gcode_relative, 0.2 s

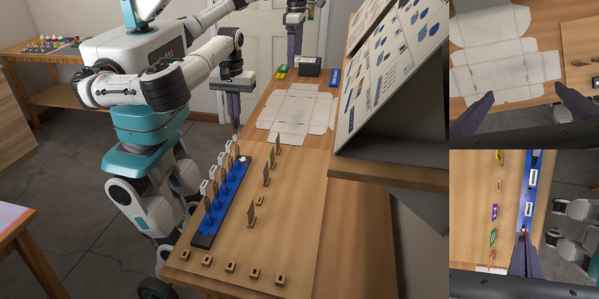R 364 -31 203, 0 0 -100, -100 -3 0, 1. L 466 362 284, 0 0 -100, 0 -100 0, 128. Base. Camera 692 -838 700, -35 75 -56, 93 37 -8

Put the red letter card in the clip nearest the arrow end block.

T1 G91 G1 X-0.1 Y0.1 Z-1.4 A0.0 B0.0 C0.0 S0.4
